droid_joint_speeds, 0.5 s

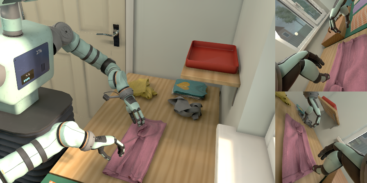R joints 38 55 -47 123 38 -57 53, 484 -119 102, 31 12 -94, 74 59 32, 27, tips 13 20 104, 17 59 105, 3 60 105. L joints 38 39 -40 117 42 -68 45, 508 73 110, 30 -11 -95, -75 59 -31, 27, tips 13 -20 105, 18 -60 105, 4 -59 106. Torso joints 228. Base. Camera 728 -653 723, -25 82 -52, 95 31 2

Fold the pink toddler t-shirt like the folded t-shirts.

[0.38, 0.26, -0.34, -0.06, 0.66, 0.34, -0.77, 0.66, 0.000, 0.000, 0.000, 0.000, 0.000, 0.000, 0.000, 0.000, 0.000, 0.53, -0.06, -0.27, -0.48, 0.69, 0.17, -0.69, 0.66, 0.000, 0.000, 0.000, 0.000, 0.000, 0.000, 0.000, 0.000, 0.000, 0.000, 0.000, 0.000, 0.000]
